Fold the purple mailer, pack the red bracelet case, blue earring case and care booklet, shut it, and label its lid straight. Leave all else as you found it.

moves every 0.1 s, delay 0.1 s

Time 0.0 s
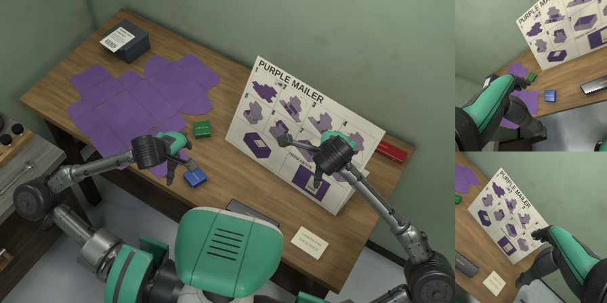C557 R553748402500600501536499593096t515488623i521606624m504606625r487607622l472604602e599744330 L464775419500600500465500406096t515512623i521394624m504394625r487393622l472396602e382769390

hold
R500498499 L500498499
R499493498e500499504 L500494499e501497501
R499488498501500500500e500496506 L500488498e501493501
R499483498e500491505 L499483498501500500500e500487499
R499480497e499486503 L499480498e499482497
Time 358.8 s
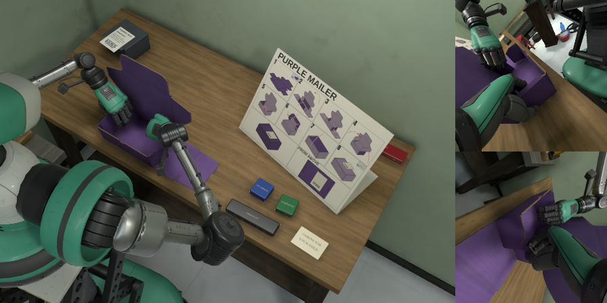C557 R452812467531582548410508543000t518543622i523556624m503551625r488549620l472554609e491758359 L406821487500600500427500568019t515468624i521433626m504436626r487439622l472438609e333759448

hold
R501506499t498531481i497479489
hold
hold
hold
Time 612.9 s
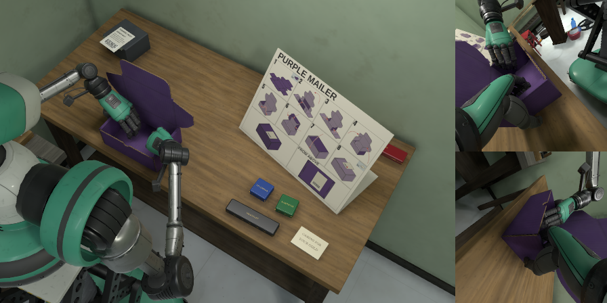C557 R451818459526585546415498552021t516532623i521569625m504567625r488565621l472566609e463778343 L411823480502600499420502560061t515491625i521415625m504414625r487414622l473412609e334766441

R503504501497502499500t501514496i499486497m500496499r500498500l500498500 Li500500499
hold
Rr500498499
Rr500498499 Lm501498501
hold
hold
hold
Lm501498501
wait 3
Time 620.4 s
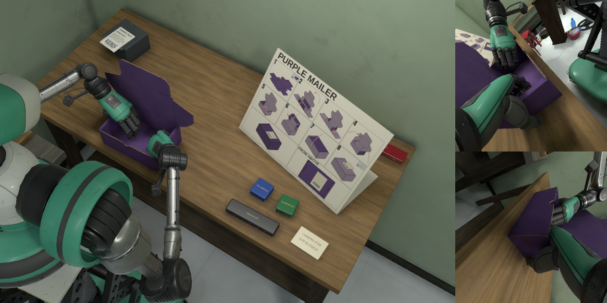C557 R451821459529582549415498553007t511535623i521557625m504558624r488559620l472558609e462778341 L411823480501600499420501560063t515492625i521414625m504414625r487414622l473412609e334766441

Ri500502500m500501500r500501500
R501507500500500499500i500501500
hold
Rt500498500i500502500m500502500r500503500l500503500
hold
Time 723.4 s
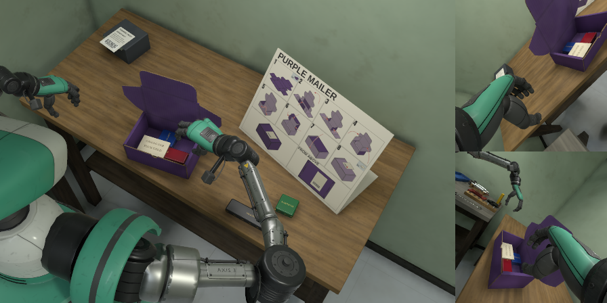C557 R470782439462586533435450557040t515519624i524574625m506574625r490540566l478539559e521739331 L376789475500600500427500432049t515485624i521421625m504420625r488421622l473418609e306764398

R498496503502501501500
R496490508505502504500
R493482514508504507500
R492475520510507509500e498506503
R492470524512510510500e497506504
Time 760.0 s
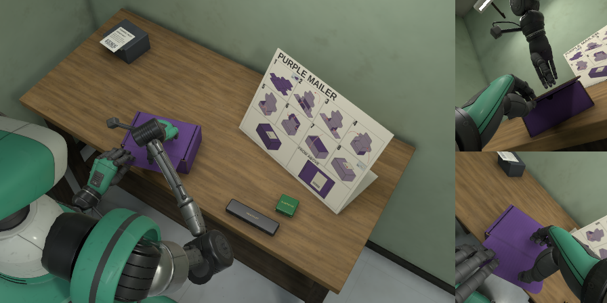C557 R445797446488599494526509596079t515499624i521594626m504594625r487595622l473594608e485773354 L426804437550550570480586453000t515455623i522442623m504441625r488441621l472442610e317772397

R491509501 Lt504464477
hold
Rt504501501
hold
Rt505502501 Lt503471484i499510496m500510496r500503499
Rt506502500 Lt501490496i500504499m500504499r500501500
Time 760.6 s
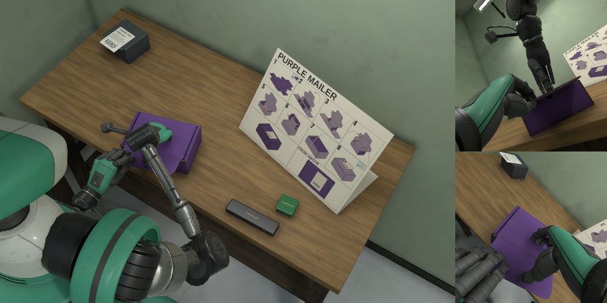C557 R441800447488599496526507596082t512498624i521594626m504594625r487595622l473593608e483774354 L425805437550550570480586453000t515455623i522443623m504441624r488442621l472442610e317772397

Lt500501500i500499500m500499500r500499500l500499500
Rt505502500 Lt500501500l500498500
Rt503502500 Lt500500499i500498500m500497500r500498500l500497500
Li500498500r500498500l500498500
Rm501501500 Lt501500499i500497500m500497500r500497500l500497500
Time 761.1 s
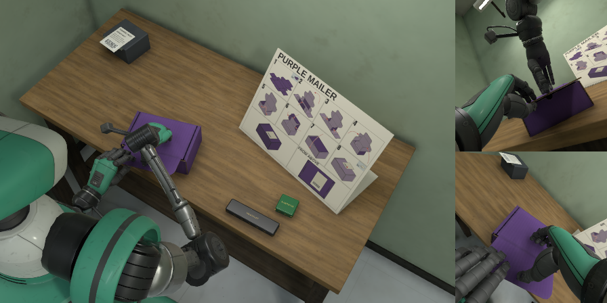C557 R441800447488599497526506596080t517500624i521594626m503594625r487595622l473593608e483775353 L426805437551551570481586452004t514460624i522442623m504440624r488440621l472440610e317772397

Rt499500500 Lt501501499i500498500l500497500
L499500500t501502499l500496500
Rt498499500 L496500498498499499500t501510500i500496501r500498500l500495500
R500501500499500500500t498499500m501501501 L492499496495497498500t501512501i500495502m500498501r500497501
L484498491490494497500t501511501
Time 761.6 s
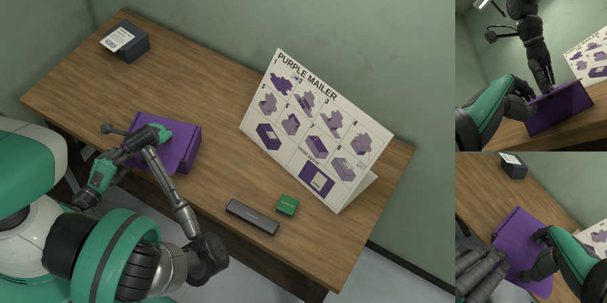C557 R441801447488599497526506596080t517500624i521594626m504595625r487595622l473594607e483775353 L425805437551551569481585451012t515465623i522438624m504437624r488437621l472434610e316772396

L477497487487492496500t500505501m500497501r500497500l500498500
L473495488485492496500t500501500i499499500m500498500
L472494493485495498500t499501500i499497500m500496500r500496500l500496500
R501500500 L475490504487501503500t500502500i500496500r500496500
L479487513490508507500m500497500l500497499
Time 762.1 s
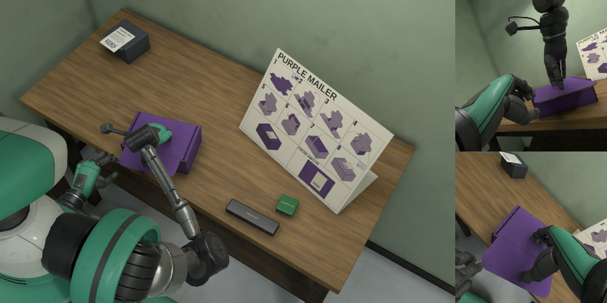C557 R441801447488599497526507596081t516499624i521594626m504595626r487595622l473594607e483775353 L413803432547564561492572431026t515474624i521433625m504433625r488432621l472430610e307768392

L482485518492512508500t500504500i500496500m500496500r500496500l500496499
L483484519493512508500t500503500m500497500l500497500
Rm499500500 L484484518493512509500t500505500i500495500m500495500r500495500l500495500
L484485518493513509500t500502500i500498500m500498500r500498500l501498500
L485485519493513509500t500505500i500495500m500495500r500495500l501495500
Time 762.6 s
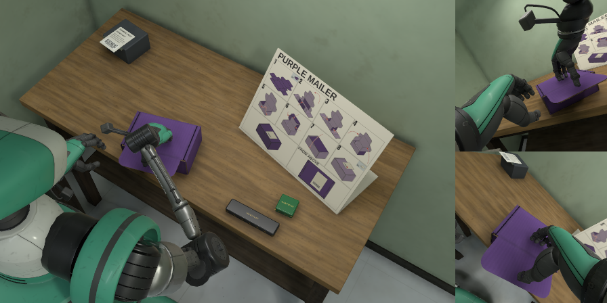C557 R441801447488599496526507596081t516499624i521594626m505595626r487595622l473594607e483775353 L403796439545579541469557424037t515479624i521427625m504427625r488426621l472424609e293746400

L486485519493512509500t500503500i500498500m500498500r500498500l500498500
L490487518494512509500t500506500i500494500m500494500r500494500l500495500
L495489518496511509500t500502500i500498500m500498500r500498500l500498500
L499490519497511509500t500506500i500494500m500494500r500494500l500496500
Rm499500499 L502492519497511508500t500502500i500498500m500498500r500498500l500498500
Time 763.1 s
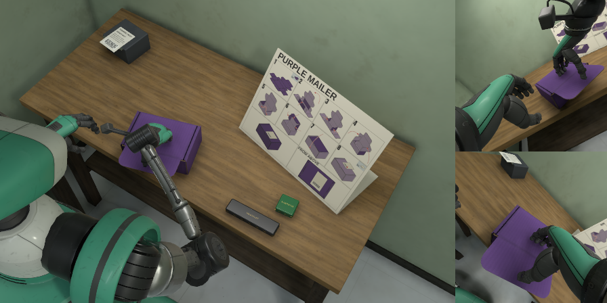C557 R441801447488599496526507596081t516499624i521594626m504595626r487595622l473594607e483775353 L397790449538590522444541428050t515485624i521421625m504421626r487420621l473418609e287727403

L504493519498511508500t500506500i500494500m500494500r500494500l500496500
L506493519499511508500t500502500i500498500m500498500r500498500
L507494519499511508500t500507500i500494500m500494500r500494500l500494500
Rm500500501 L508494518499511509500t500502500i500498500m500498500r500498500l500498500
L508494518499512509500t500507500i500494500m500494500r500494500l500495499
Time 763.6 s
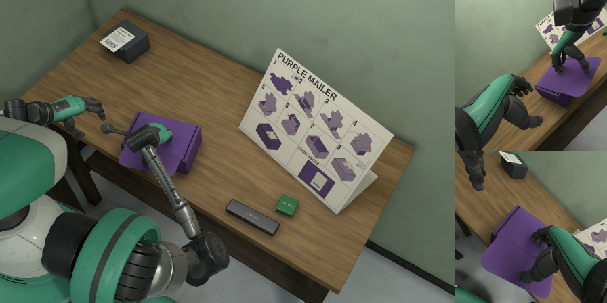C557 R441801447488599496526507596081t516499624i521594626m504595624r487595622l473594607e483775353 L399786459527595512425529440061t515491624i521415625m504415626r487414621l472412609e291727408

L507494518499512508500t500502500i500498500m500498500r500498500l500499500
L507494518499511508500t500507500i500494500m500494500r500494500l500494498
L507494516500510508500m500495500r500495500
L505496510500507505500
hold
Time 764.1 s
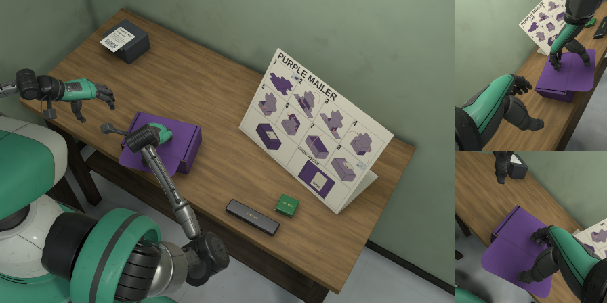C557 R441801447488599496526507596080t516499624i521594626m504595625r487595622l473594607e483775353 L402783468514599506411515457077t515500624i521407626m504407626r487406622l472405607e299730418

hold
Rm500501500
hold
hold
R500500500 L500499500
R500499500m501500500e503502503 Le499500501
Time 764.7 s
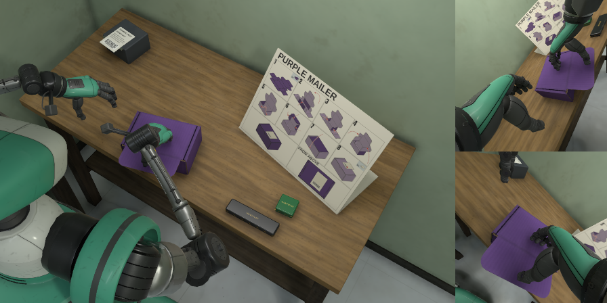C557 R441801447488599496526507596081t516499624i521594626m504595625r487595622l473594607e483775353 L402783469513599506410514459080t515501624i521406625m504406626r487405622l472404607e300730418

Re504506505 Le499504502
Re503512506 Le498509502
Re502515507 L500498501e498511502
Re502517509 Le498513502
Rm500500501e501517510 L500498500e498514502
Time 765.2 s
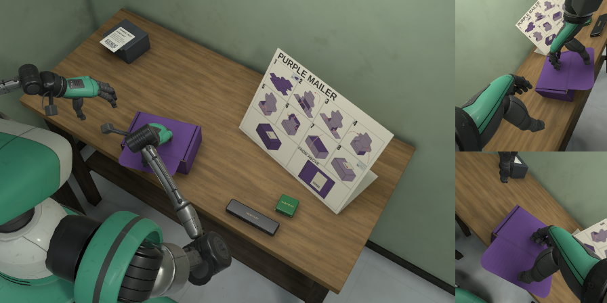C557 R441801447488599496526507596081t516499624i521594626m505595625r487595622l473594607e484779356 L402783469513599506410514459080t515501624i521406625m504406626r487405622l472404607e300733419

Re501517510 Le499514502
Re501516510 L500499500e499513502
R500500500e500514509 Le499512502
Rm499500500e500510507 L500500500e500509502
R500501500 Le500505501
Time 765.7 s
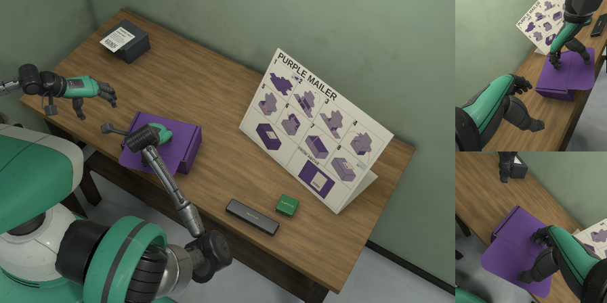C557 R441801447488599497526506596080t516499624i521594626m504595626r487595622l473594607e485788360 L402783469513599506410514459080t515501624i521406625m504406626r487405622l472404607e299740420

R500501500
Rm500501499
hold
R500501500
hold
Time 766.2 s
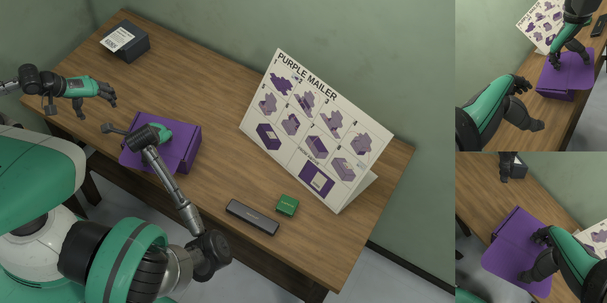C557 R441801447488599496526507596080t516499624i521594626m504595625r487595622l473594607e485789361 L402783469513599506410514459080t515501624i521406625m504406626r487405622l472404607e299741420

L503500503500502501500t500502500i500498500m500498500r500498500l500499499
L513500509499508503500
Rm500501501 L522500515499514505500t500503500i500497500m500497500r500497500l500497499
L527501519499516506500
L528502519499516506500t500503500i500497500m500497500r500497500l499494498
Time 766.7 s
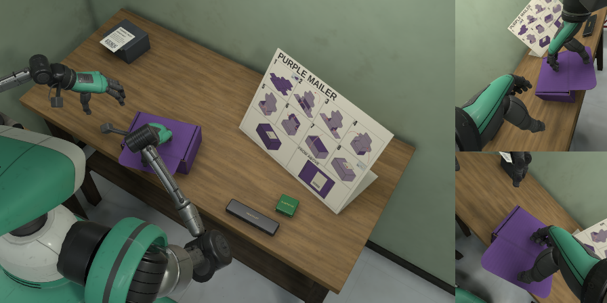C557 R441801447488599496526507596081t516499624i521594626m504595625r487595622l473594607e485789361 L408783473508600503404509472085t515504624i521403625m504403626r487402622l473405607e306744426

L530504517499516506500
L533506515499516505500t500503500i500496500m500496500r500497500l500497498
L539511514500516504500r500497500l500497499
L543516512500516502500t501503500i500497500m500497500r500496500
L544519511501514501500t501503499i500498499m500497499r500496500
